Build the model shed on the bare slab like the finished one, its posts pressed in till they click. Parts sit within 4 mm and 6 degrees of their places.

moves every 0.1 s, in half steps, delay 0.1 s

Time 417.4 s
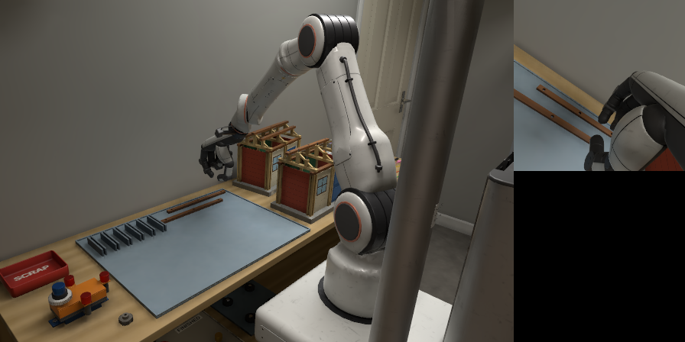C521 R465633552501600499428501569010t524544655i525590657m509561605r486557594l470556585e532510457

R470574491
R485556496
R496538499
R502522500
R502510500
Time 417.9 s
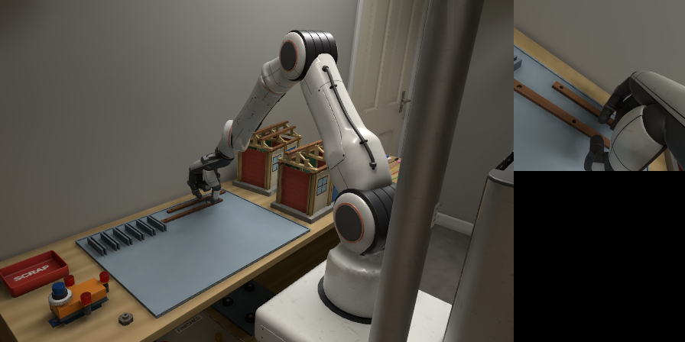C521 R460647551500600500428501569010t524544655i525590657m509561605r486557594l470556585e527516462

hold
hold
hold
hold
R502498500
R504498499
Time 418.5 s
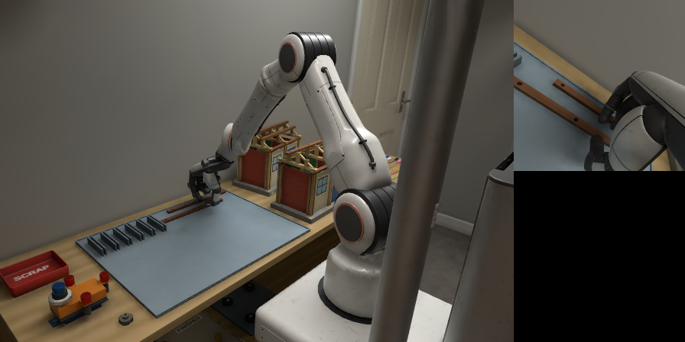C521 R460648551500600500428500569010t524544655i525590657m509561605r486557594l470556585e527516463

hold
R502498500
hold
hold
R502506498
R500514498
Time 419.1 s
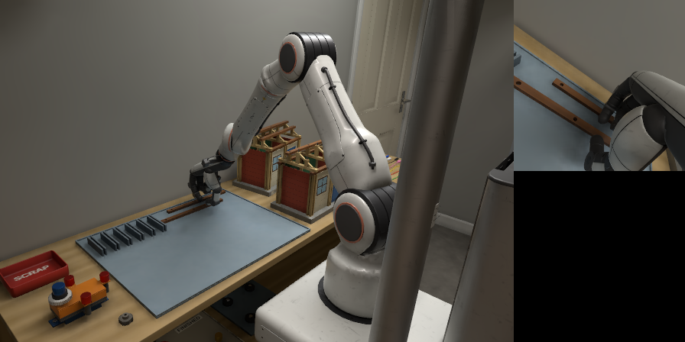C521 R460648552500600500428500569010t524544655i525590657m509561605r486557594l470556585e527517463

R500522498500502500500
R500522500
R502514500500500500500
R504504497
R507504493
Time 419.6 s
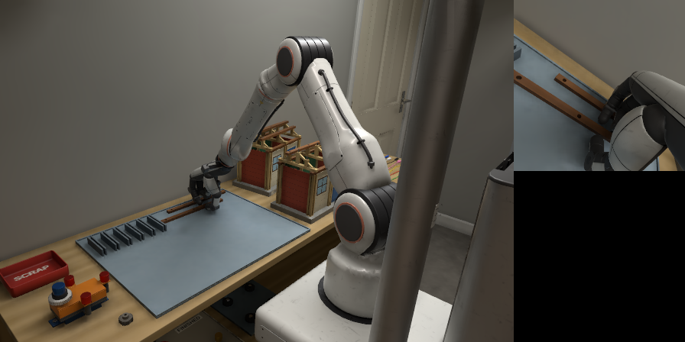C521 R460652552500600500428500570010t524544655i525589656m509561605r486557594l470556585e525518465

R511504490
R512504488
R512504488
R509504492
hold
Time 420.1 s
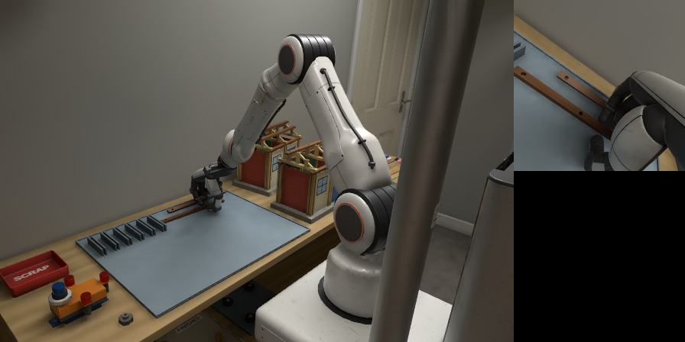C521 R462652550500600500428500570010t524544655i525590657m509561605r486557594l470556585e526517464

R502504498i499500500
hold
R502504498
hold
R502504498
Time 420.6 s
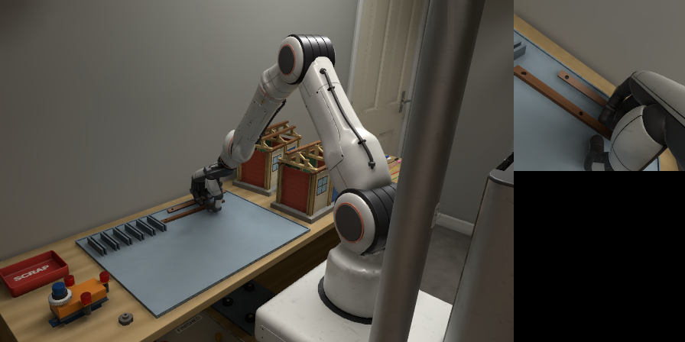C521 R462653550500600500428500570010t524544655i525589656m509561605r486557594l470556585e526518464

hold
hold
Rt500503500i500497501
R504504497t500505500i500496501
Ri500495501
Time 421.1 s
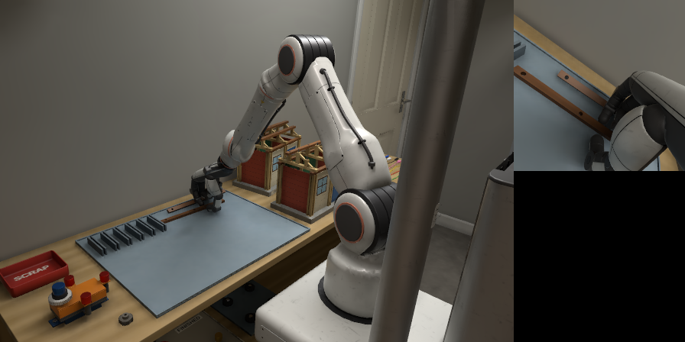C521 R462652550500600500428499570007t524546655i525587657m509561605r486557594l470556585e526518464

Rt500503500i500495500
Rt500503500i501495500
Ri501495500
Rt500503499i500495500
Rt500502498i500498499r500500499l500500499
